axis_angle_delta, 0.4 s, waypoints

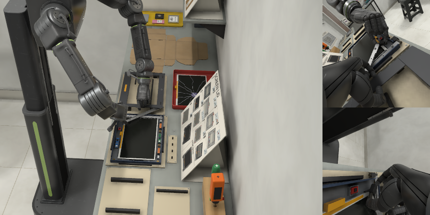R 291 -77 28, 37 34 -86, -64 77 3, 20, tips 11 16 104, 12 60 105, 6 38 53, -9 36 47, -18 35 43. L 364 34 17, 0 0 -100, 1 100 0, 13, tips 14 -22 90, 15 -56 92, 5 -38 53, -8 -36 47, -18 -35 43. Base. Camera 511 -1559 1340, -2 77 -64, 100 5 2

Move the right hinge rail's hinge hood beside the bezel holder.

right position: -1.9 -1.6 0.5; rotation: 0.01 0.05 -1.00 0.5; gripper: 0.6; thumb: 0.3 2.3 -0.6; index: 0.3 -2.1 -0.7; middle: 0.0 0.0 0.0; ring: 0.0 0.0 0.0; little: 0.0 0.0 0.0
left position: 0.0 0.0 0.0; rotation: -0.09 -0.17 0.98 0.9; gripper: 0.0; thumb: 0.0 -0.6 -0.3; index: 0.1 0.9 -0.4; middle: 0.0 0.0 0.0; ring: 0.0 0.0 0.0; little: 0.1 0.1 0.1
base: 0.0 0.0 0.0
